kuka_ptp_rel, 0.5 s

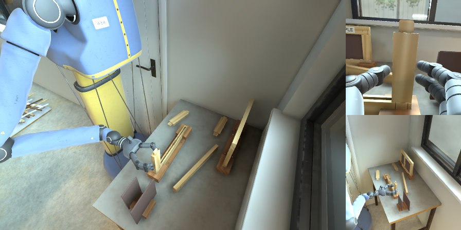R joints 10 49 -84 114 73 -8 117, 575 -217 131, 99 14 0, 14 -99 0, 52, tips 0 -38 176, 15 37 178, -15 36 178. Torso joints 924. Base. Camera 922 -527 929, -42 55 -72, 79 62 2

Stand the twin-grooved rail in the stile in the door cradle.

PTP_REL {A1 -5.61, A2 1.04, A3 4.80, A4 2.94, A5 -2.21, A6 2.33, A7 -3.07}
GRIP(57.7)
SET_index({index_x 0.0, index_y 2.2, index_z 0.0})
SET_middle({middle_x 0.0, middle_y 1.4, middle_z 0.0})
SET_base({forward -0.1, left 0.0, turn_left -0.05})
